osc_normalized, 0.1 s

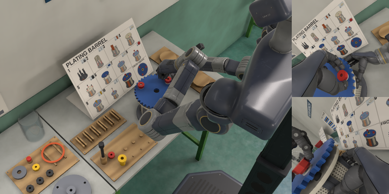R 456 -35 85, -39 91 -14, 92 39 0, 87, tips 15 -8 124, 21 94 126, 4 94 126, -13 94 122, -28 91 108. L 422 -56 183, 0 -1 -100, -100 -7 0, 30, tips 15 -24 124, 24 -68 126, 6 -69 126, -10 -40 66, -22 -39 59. Base. Camera -102 819 1331, 37 -50 -78, -79 -61 2

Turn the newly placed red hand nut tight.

[0.000, 0.000, 0.000, 0.000, 0.000, 0.000, -0.50, 0.000, 0.000, 0.000, 0.000, 0.000, 0.000, 0.000, 0.000, 0.000, 0.000, 0.000, 0.000, 0.000, 0.000, 0.000, 0.000, 0.000, 0.000, -0.003, 0.002, -0.014, 0.54, 0.000, 0.000, 0.000, 0.000, 0.000, 0.000, 0.000, 0.007, 0.000, 0.000, 0.000, 0.000, 0.000, 0.000, 0.000, 0.000, 0.000, 0.000]
